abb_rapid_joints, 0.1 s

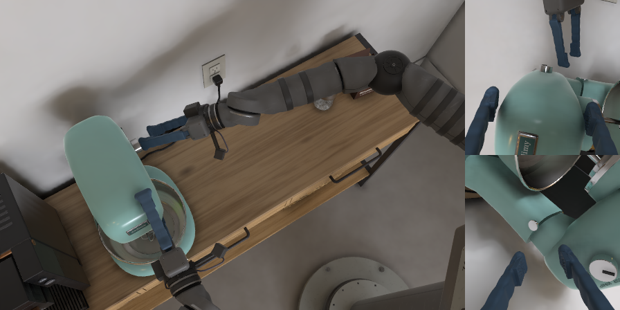R joints 93 25 -106 64 -120 14 -106, 864 -78 307, 81 46 -37, -18 79 59, 48. L joints 65 41 -62 90 -122 14 -84, 763 95 380, 76 -65 -3, -3 2 -100, 124. Camera 513 258 1255, 14 -36 -92, -93 -38 1
T_ROB_R: MoveAbsJ [93.3,24.8,-105.9,63.6,-120.2,14.3,-105.9], vmax, fine, tool0;
T_ROB_R: g_MoveTo 48.0;
T_ROB_L: MoveAbsJ [65.0,40.9,-62.1,90.1,-121.8,14.5,-84.2], vmax, fine, tool0;
T_ROB_L: g_MoveTo 124.0;

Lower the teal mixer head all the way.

T_ROB_R: MoveAbsJ [93.2,26.6,-107.2,64.2,-115.9,4.2,-107.7], vmax, fine, tool0;
T_ROB_L: MoveAbsJ [65.0,43.0,-67.0,90.0,-114.7,3.1,-85.5], vmax, fine, tool0;
